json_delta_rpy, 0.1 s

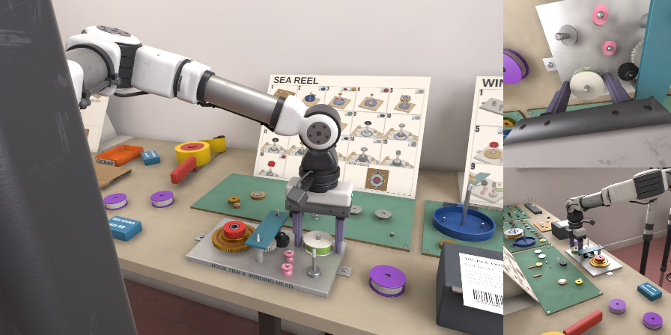R 621 -232 18, 0 0 -100, 12 99 0, 63. Base. Camera 44 -266 411, 89 24 -38, 24 -97 -5

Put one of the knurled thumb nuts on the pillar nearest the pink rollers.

{"arm": {"position": {"x": 0.1, "y": 0.0, "z": 6.2}, "grip": 0.63}}
